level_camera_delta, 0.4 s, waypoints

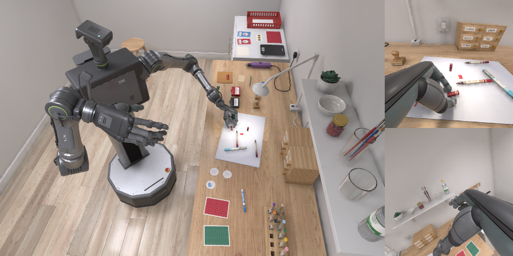R -155 564 513, 68 56 49, 63 -9 -77, 114, tips 18 -13 147, 25 124 148, 5 125 149, -15 125 145, -33 123 122. L 213 1330 1111, 3 80 -60, -100 0 -5, 9, tips 19 -37 148, 18 -74 150, 8 -52 89, -12 -48 79, -25 -47 71. Camera 2102, -4 77 64, 100 5 0

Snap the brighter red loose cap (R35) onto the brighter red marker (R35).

R501500500 L501506500500500500491t499493500i501510500m500500500r500500500l501500499
